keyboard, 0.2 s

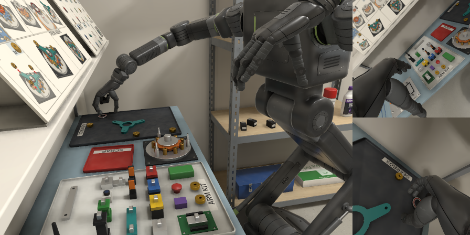R -319 405 1103, 0 100 -1, -98 0 -18, 49, tips 15 15 124, 24 79 125, 7 79 125, -10 40 66, -21 39 59. L 171 132 489, 1 100 0, 100 -1 -3, 96, tips 15 12 123, 21 -106 124, 4 -106 125, -13 -107 122, -28 -104 102. Base. Camera 1185, -2 38 93, 100 4 0

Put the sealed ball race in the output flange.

R> a23 f4 w24 e5
